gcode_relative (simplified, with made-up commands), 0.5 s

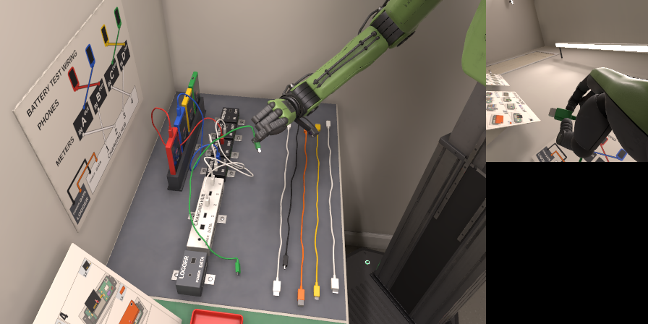R 408 -260 228, 95 14 -29, 18 53 83, 3, tips 18 34 106, 19 59 109, 6 44 63, -10 42 56. Base. Camera 720 280 824, -33 -61 -73, -88 47 0

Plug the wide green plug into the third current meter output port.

G91 G1 X-44.6 Y-63.1 Z-20.8 A-11.6 B-12.0 C2.5 S0.0
